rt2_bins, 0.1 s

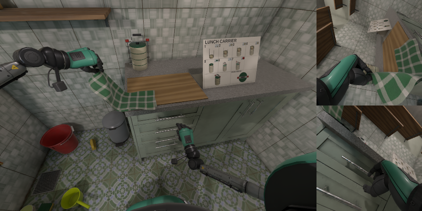R 473 -224 781, 85 1 -53, 53 0 85, 17, tips 15 25 124, 15 69 125, 6 44 74, -10 40 66, -21 39 59. L 622 136 1127, 62 -16 -77, -23 90 -36, 0, tips 14 -39 125, 17 -52 126, 7 -45 62, -10 -43 56, -22 -42 51. Base. Head -12 42. Camera 104 -17 1383, 69 -15 -71, -21 -98 1

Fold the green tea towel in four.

0 128 128 128 128 128 128 210 128 128 128 128 128 128 128 128 128 128 128 128 128 128 128 128 119 127 137 128 128 254 128 128 128 128 128 128 128 128 128 128 128 128 128 128 128 128 128 128 128 128
